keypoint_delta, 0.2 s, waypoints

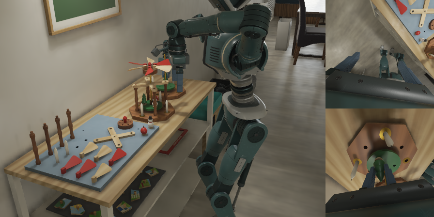R 1 749 2112, -11 94 -32, 95 0 -32, 26. L 44 455 1198, 0 100 0, -12 0 99, 110. Base. Camera 1613, -1 42 91, 100 3 0

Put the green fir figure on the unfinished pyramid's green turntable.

R500506500524500492476500508 L500500500 B500500500
